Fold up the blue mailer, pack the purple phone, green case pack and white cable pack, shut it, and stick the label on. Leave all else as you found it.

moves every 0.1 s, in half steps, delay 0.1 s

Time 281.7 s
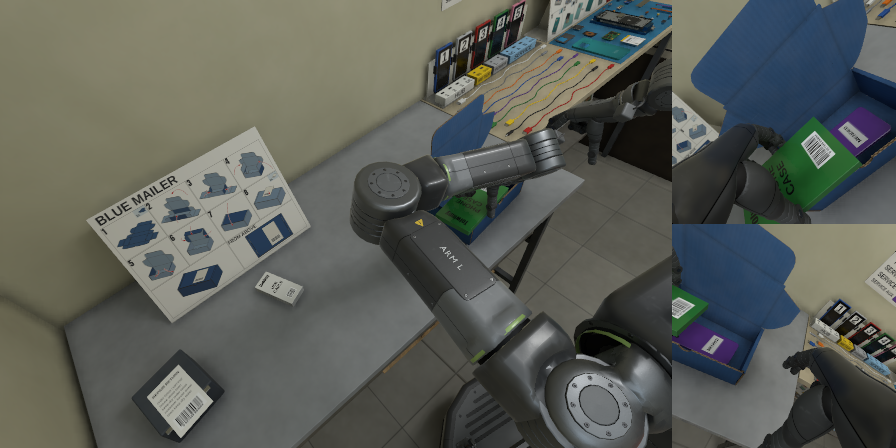C549 R615660422491600498442497582096t515489624i524604625m506604625r490540566l479539559e695655378 L557668397495600496562500421082t515503626i524406626m507407625r490457556l478458551e504607343

L543516578503508499500
L522506540
L504500511
Lt500489502i499510501
hold
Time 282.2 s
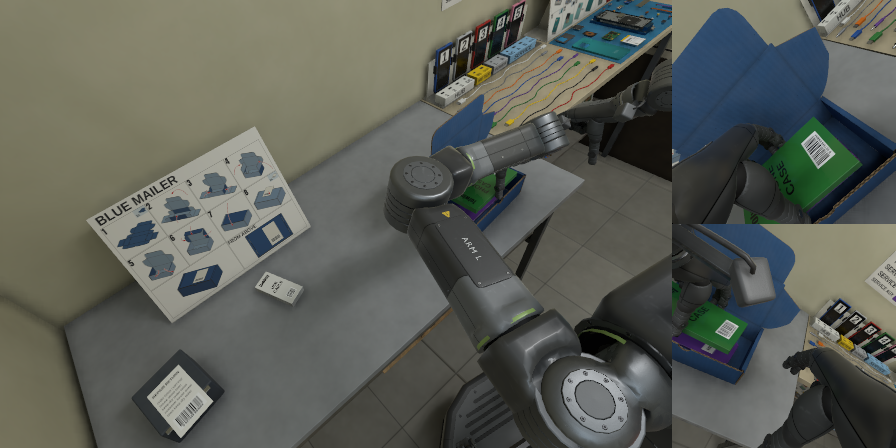C549 R616660422491600498442497582096t515489624i524604625m506604625r490540566l479539559e695655379 L565672412495600496557500418082t515503626i524406626m507407625r490457556l478458551e516612350

hold
hold
hold
L497498496
hold
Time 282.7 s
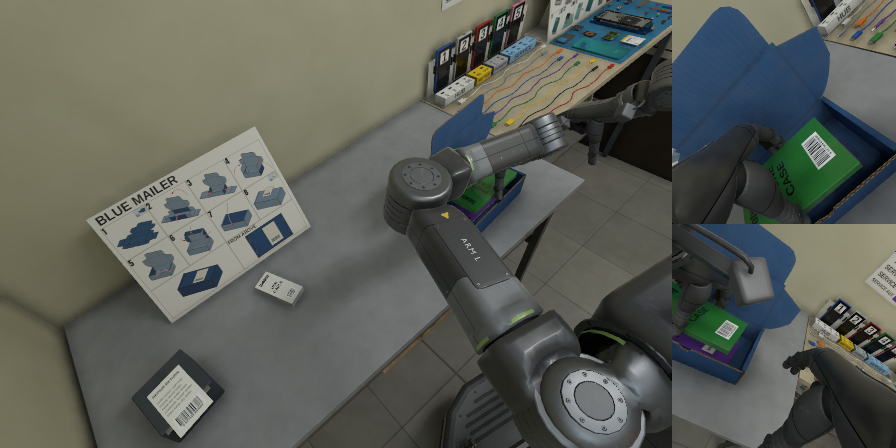C549 R616660422491600498442497582096t515489624i524604625m506604625r490540566l479539559e695655379 L565672412495600497557500418083t515505625i524406626m507408625r490457556l478458551e516612350

hold
L498496499
hold
L500500500
L499516511e507522504
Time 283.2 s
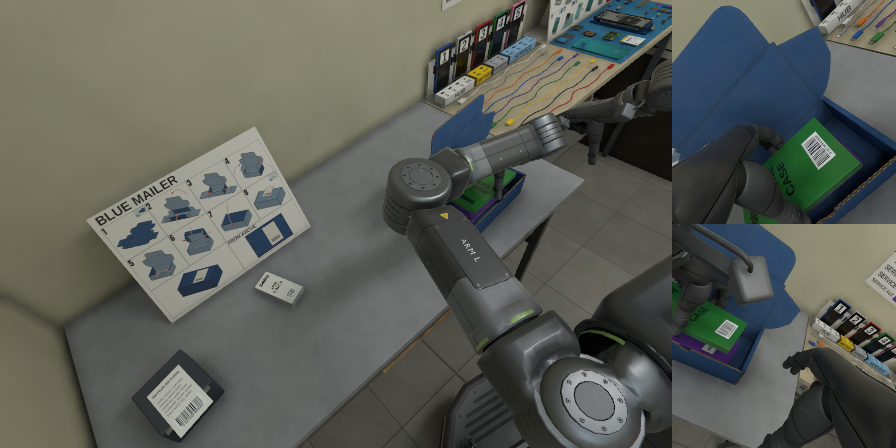C549 R615660422491600498442497582096t515489624i524604625m506604625r490540566l479539559e695655379 L565672412495600497558500418083t515505625i524406626m507408625r490457556l478458551e515613350

L500534522e514548507
L501550521e514564507
L501556512e512568504
L498558504e505568498
L498554499e505564494
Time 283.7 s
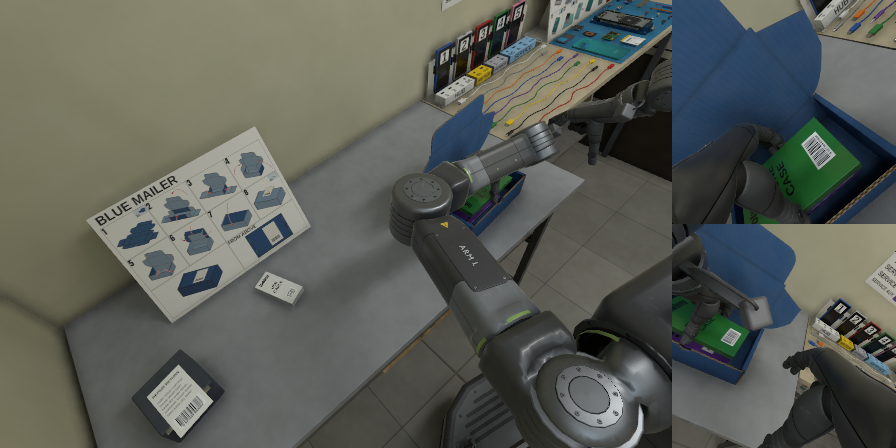C549 R616661422491600497442497582096t515489624i524604625m506604625r490540566l479539559e695655379 L565681416495600496557500418083t515505625i524406626m507408625r490457556l478458551e517623351

L497544496e505552494
L499532497e505540494
L499520497e504530496
L499514497e505524498
Le503514499
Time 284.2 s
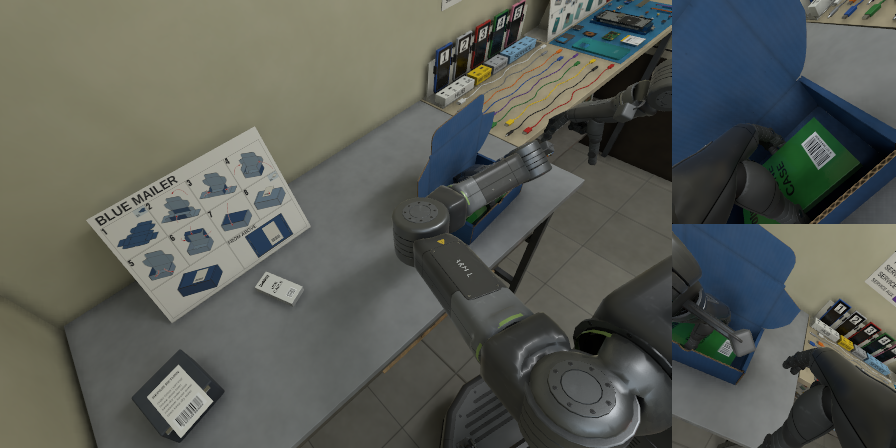C549 R616660422491600498442497582096t515489624i524604625m506604625r490540566l479539559e695655379 L565692417495600497558500418083t515505625i524406626m507408625r490457556l478458551e518635349

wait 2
Lt501491502i499507501m499503501
Lt500497501i500502500m500501500
Lt500501500i500499500m500499500
Lt500501500i500499500
L499500497t500501500i500498500m500498500
Lt500501500i500498500m500497500
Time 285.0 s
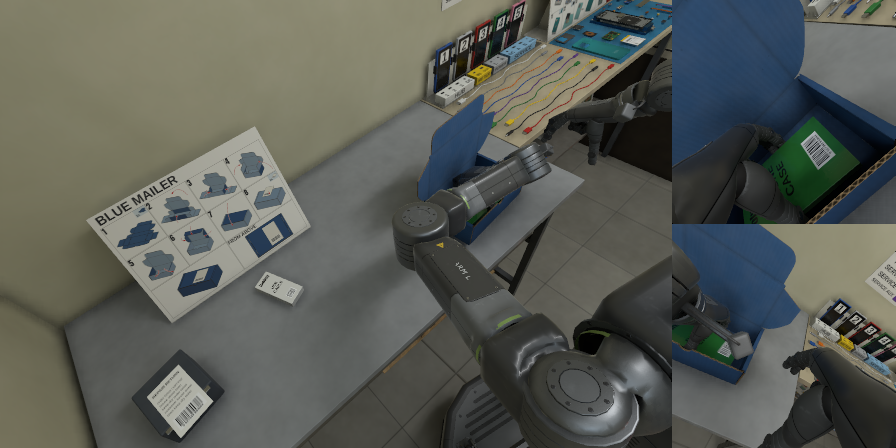C549 R615660422491600497442497582096t515489624i524604625m506604625r490540566l479539559e695655379 L565692417495600497558500418087t515507625i524404626m506406625r490457556l478458551e518637349

Lt500501500i500497500m500497500
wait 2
Lt500501500i500497500m500497500r500501502l500501501
Lt500502500i500497500m500494500r501503503l501502505
Lt500501500r500502506l500501503
Li500499500r500501504l501501505
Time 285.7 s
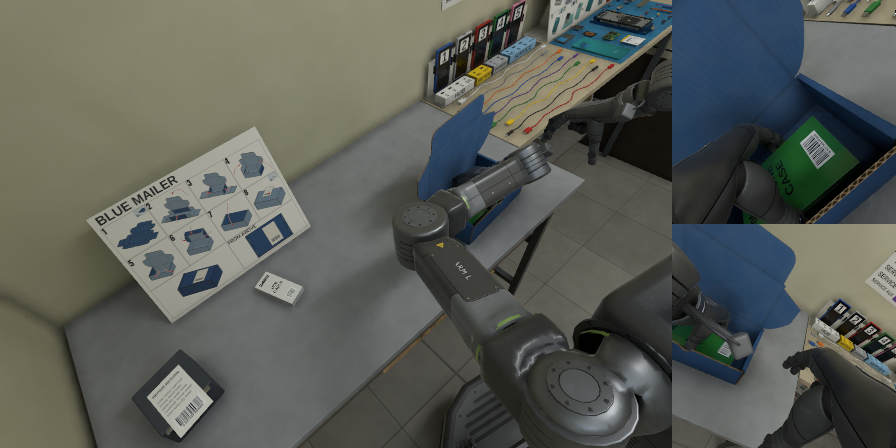C549 R615660422491600498442497582096t515489624i524604625m506604625r490540566l479539559e695655379 L565693417495600497558500418094t515509624i524398625m507400626r490459558l478459553e518637349

L498492499l501501504
L498484499r500500502
L498464499r500500502
L496444498r500500502l500500501
L496430498r500500502
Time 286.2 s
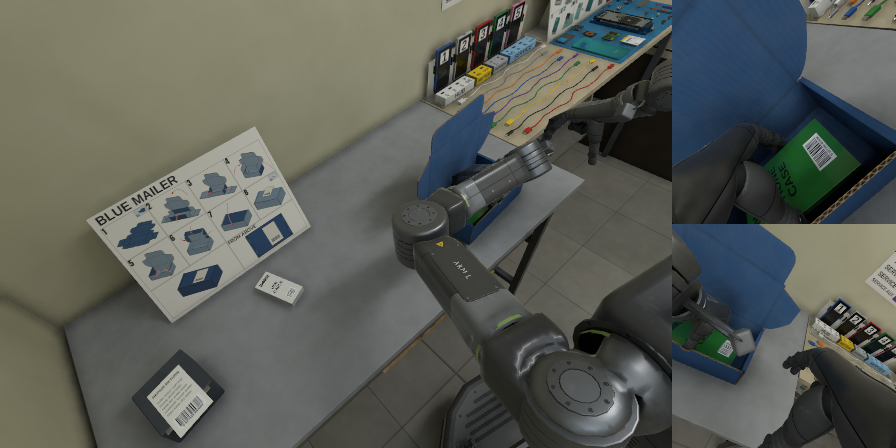C549 R616660422491600498442497582096t515489624i524604625m506604625r490540566l479539559e695655379 L565690417495600497557500418096t515509624i524397625m507398626r490460563l479461558e518636349

L496420496m500499499
L491420478m500498499e484456501
L482426455500502500500
L467452427500510500500
L453482407500518500500m500500501r500500501
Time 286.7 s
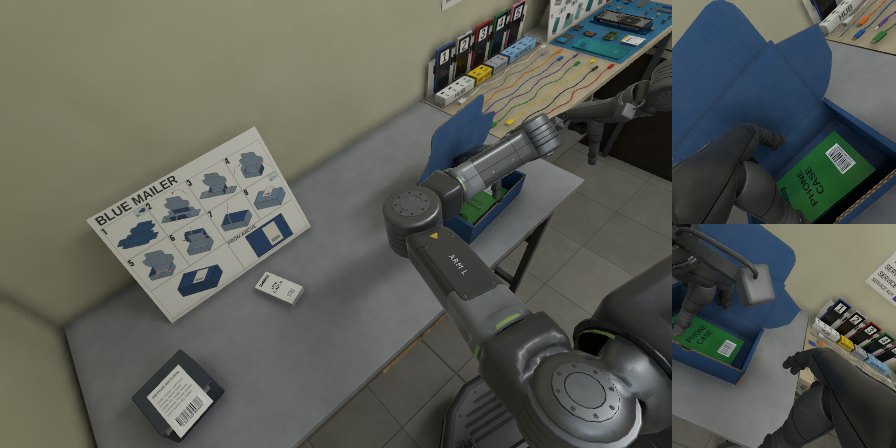C549 R616660422491600497442497582096t515489624i524604625m506604625r490540566l479539559e695655379 L563672413495600497557501418096t515509624i524397625m507396625r490460565l478461559e514627349

L444502398498524499500m500501501l500500501
L440506398497526501500e403504431
L431506407497528501500e402498419
L419506416499528502500e400498405
L406506434498528499500e404500389
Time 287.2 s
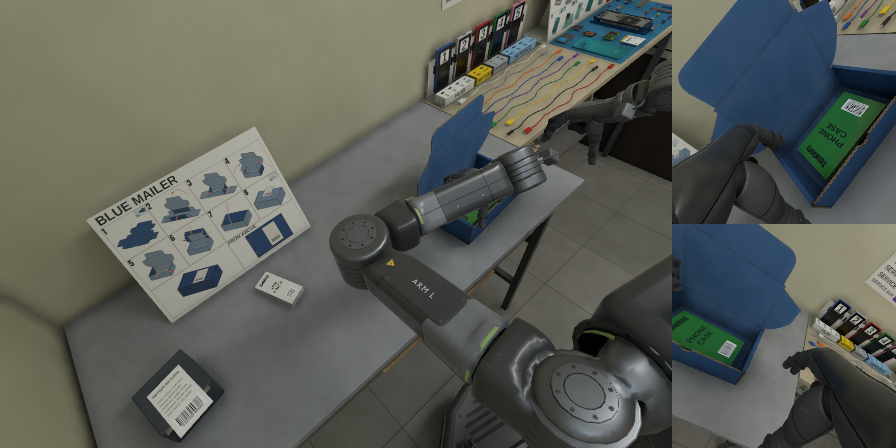C549 R615660422491600498442497582096t515489624i524604625m506604625r490540566l479539559e695655379 L550670391494600498541501409096t515509624i524397625m507397626r490460566l478461560e491627334

L397504448498526499500e413498380
L390504456498526499500e421494368
L392504456500526500500
L391502458500526500500
L391504458500528500500
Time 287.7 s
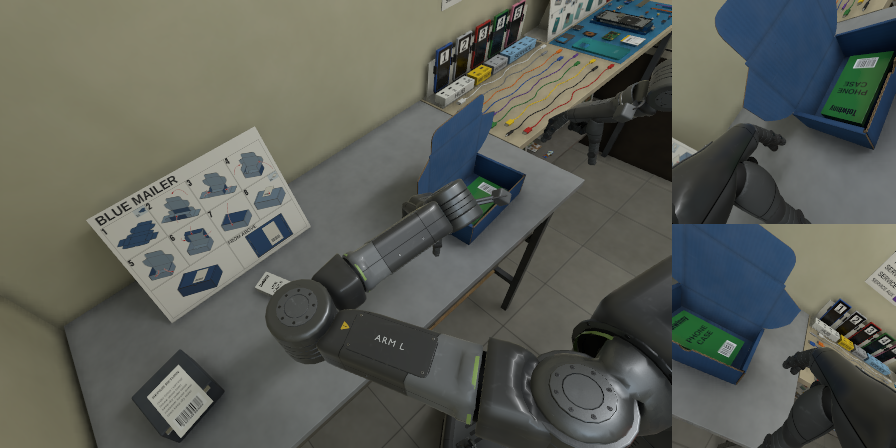C549 R615660422491600498442497582096t515489624i524604625m506604625r490540566l479539559e695655379 L525672378494600499519500402096t515509624i524397625m507397626r490460566l478461560e470626304

L391504458500526500500
L391504458500526500500
L390504460500526500500
L390504460500526500500
L390504460502526501500
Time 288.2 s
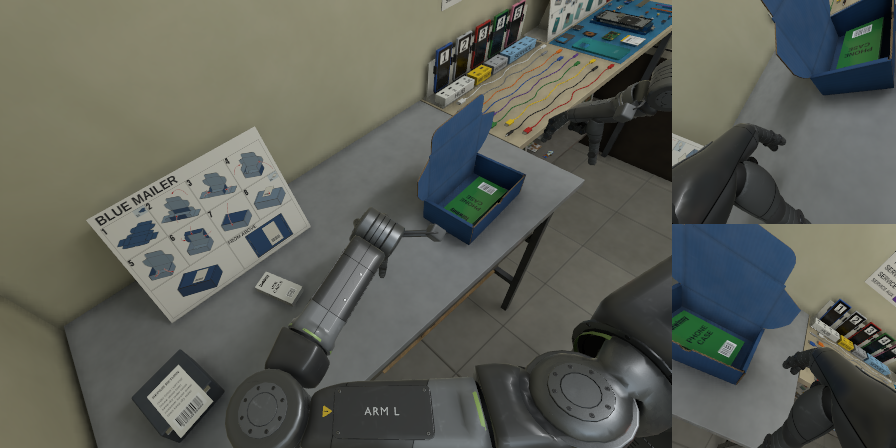C549 R615660422491600498442497582096t515489624i524604625m506604625r490540566l479539559e695655379 L498673368494600500496500400096t515509624i524397625m507397626r490460566l478461560e464624273

L391504463502526501500
L389504471500526500500
L387502481500526500500e503494481
L386502494500524500500e498494508
L386502507499520502500
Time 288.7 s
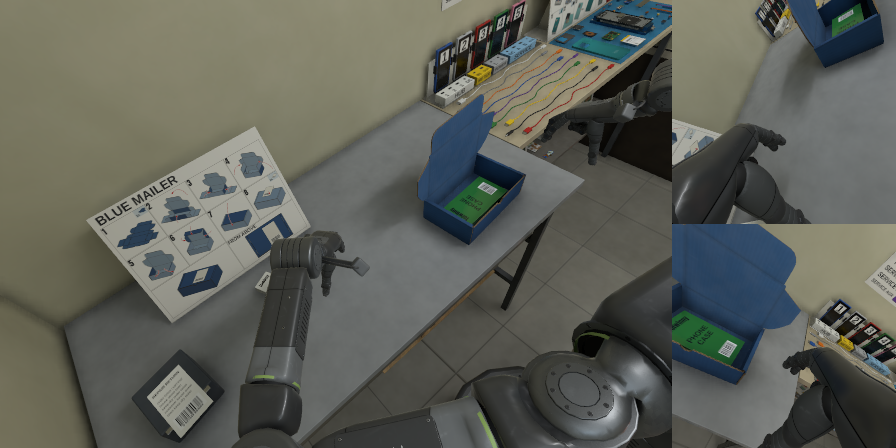C549 R615660422491600498442497582096t515489624i524604625m506604625r490540566l479539559e695655379 L471674360495600502474501403096t515509624i524397625m507397626r490460566l478461560e466623259

L389504515499520502500
L388502517499520502500
L385502518501520503500
L393502517501518503500
L432502510
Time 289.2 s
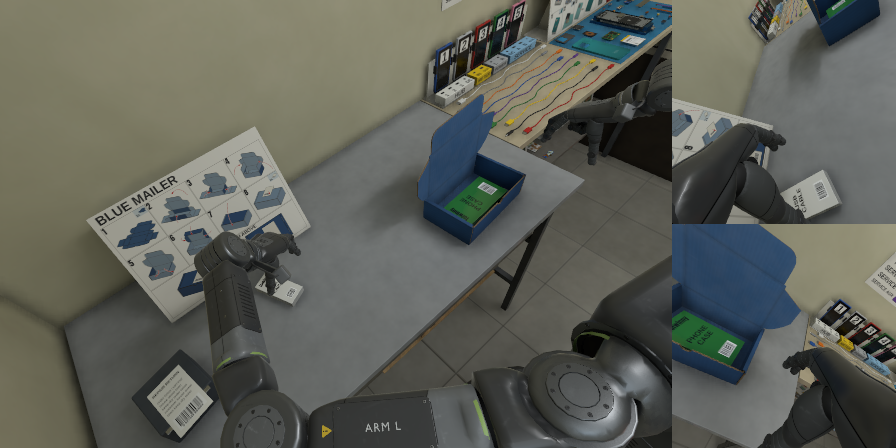C549 R615660422491600498442497582096t515489624i524604625m506604625r490540566l479539559e695655379 L443675363495600503458501409096t515509624i524397625m507397626r490460566l478461560e464625272

L471498503
L496496498499500502500
hold
hold
hold
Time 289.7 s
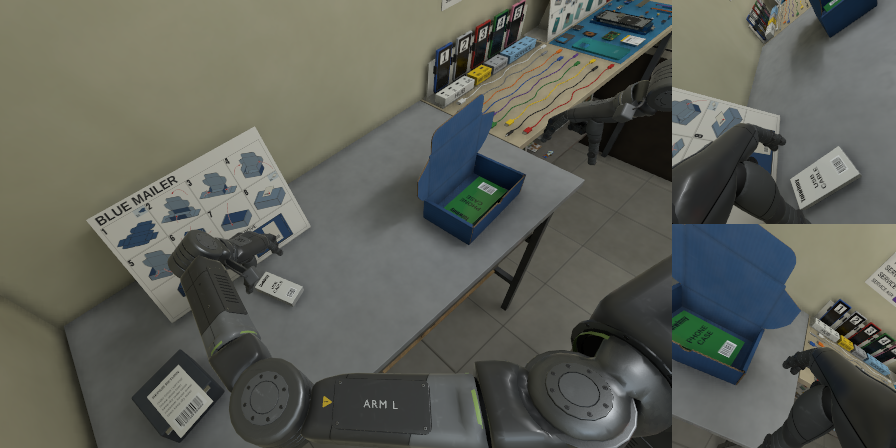C549 R615660422491600498442497582096t515489624i524604625m506604625r490540566l479539559e695655379 L434676365495600503454500411096t515509624i524397625m507397626r490460566l478461560e465626280

hold
hold
L503496499
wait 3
L510510494t500493500i500504500m500505499
L518520491t500488500i500510500m500510499
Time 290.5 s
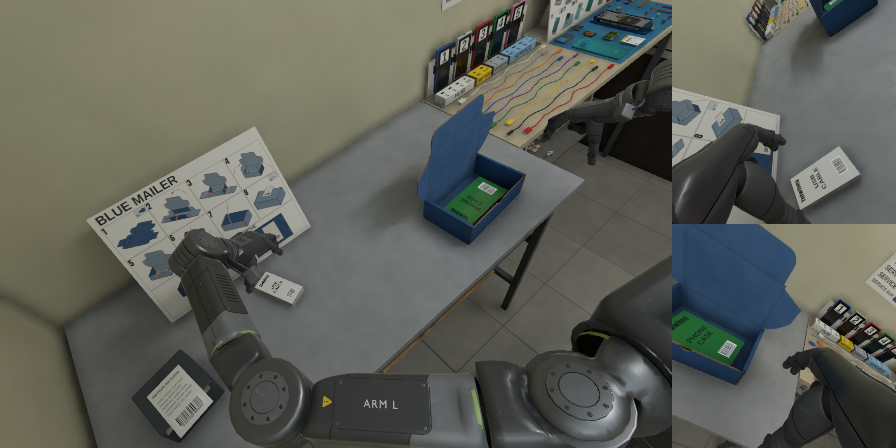C549 R615660422491600498442497582096t515489624i524604625m506604625r490540566l479539559e695655379 L434676365495600503454500411096t515509624i524397625m507397626r490460566l478461560e465626280

L522528488t500488500i500511500m500512500
L521528490t500496500i500509500m500506501
L516532490500502500500t500497500i500504500m500505500
L512534495t500495500i500499500m500501500
L506534496t500489500i500501500m500503500r500499498l501500498
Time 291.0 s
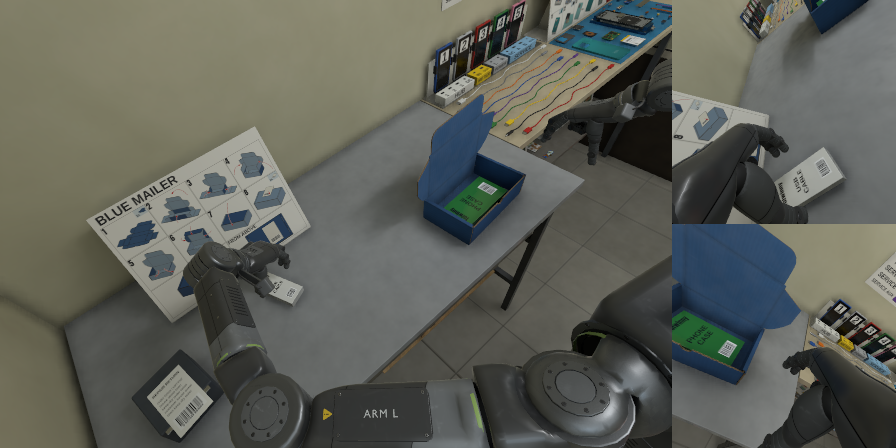C549 R615660422491600498442497582096t515489624i524604625m506604625r490540566l479539559e695655379 L438684363495600503453500412071t515496624i524411626m506410625r490460566l478461560e465628275

L503536499t500498500i500501500m500501500r500499500l501500500
L503536499t500503500m500501500r500500501
L503538499e502508505
L501530498
L501520498
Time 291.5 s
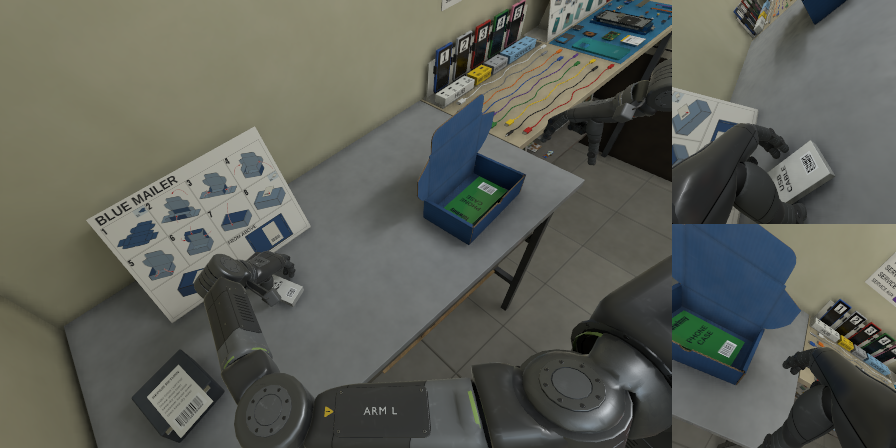C549 R615660422491600498442497582096t515489624i524604625m506604625r490540566l479539559e695655379 L439693363495600503453500412068t515494624i524411626m506411625r490460566l479461560e465631276

L501508498
L501504498
hold
hold
Lt500495500i500505500m500506500
Lt500489500i500510500m500511500
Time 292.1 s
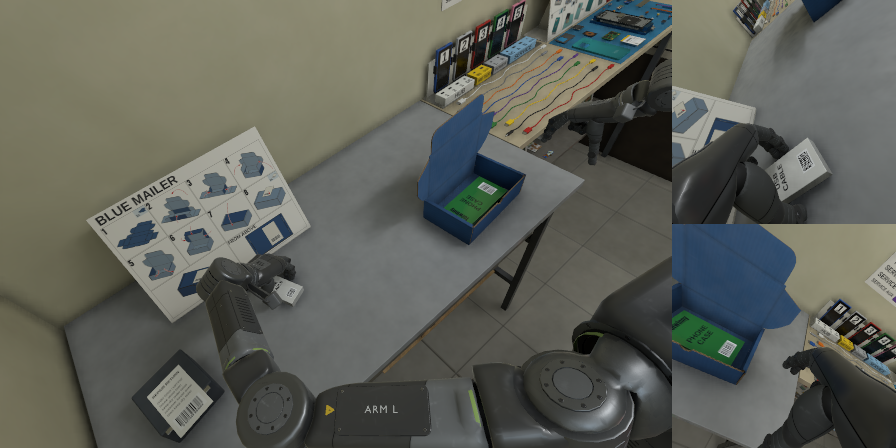C549 R615660422491600498442497582096t515489624i524604625m506604625r490540566l479539559e695655379 L438694363495600504453501412068t515495624i524412626m506412625r490460566l479461560e465632276

Lt500488500i500511500m500512500
Lt500489500i500511500m500512500
Lt500490500i500512500m500512500
Lt500502500i500512500m500499500
Lt501497500i500499500m500502499r500500499
